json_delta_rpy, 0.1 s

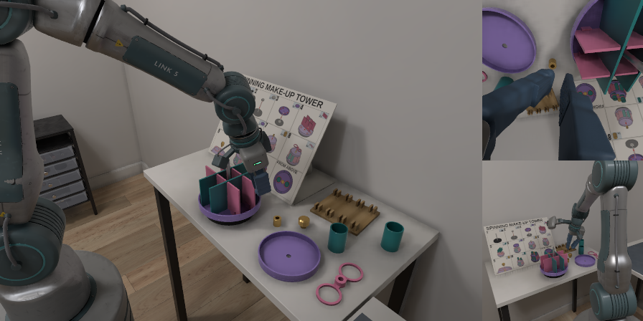R 505 -98 935, 33 8 -94, 30 94 18, 14. Base. Camera 98 -618 1370, 49 72 -49, 82 -57 -2

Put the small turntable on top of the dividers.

{"arm": {"position": {"x": 6.5, "y": -14.3, "z": -14.1}, "rotation": {"roll": 1.0, "pitch": -0.1, "yaw": -1.6}}}
